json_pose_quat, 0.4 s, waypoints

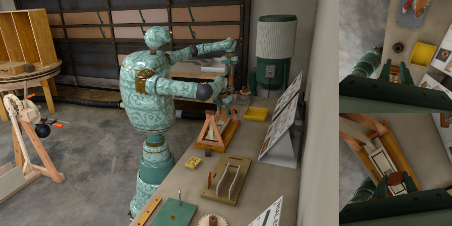R 460 10 166, 12 17 -98, 84 -55 0, 40. L 500 410 306, 0 0 -100, 96 -28 0, 24. Base. Camera 437 -1552 872, -19 89 -41, 98 17 -7
{"right": {"position": [0.460, 0.010, 0.166], "rotation": [0.047, -0.875, -0.472, -0.092], "gripper": 0.040}, "left": {"position": [0.500, 0.410, 0.306], "rotation": [0.001, -0.801, -0.598, -0.002], "gripper": 0.024}, "base": [0.000, 0.000, 0.000]}

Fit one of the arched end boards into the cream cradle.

{"right": {"position": [0.452, 0.104, 0.140], "rotation": [0.061, -0.806, -0.583, -0.086], "gripper": 0.030}, "left": {"rotation": [0.000, -0.801, -0.598, -0.002]}}
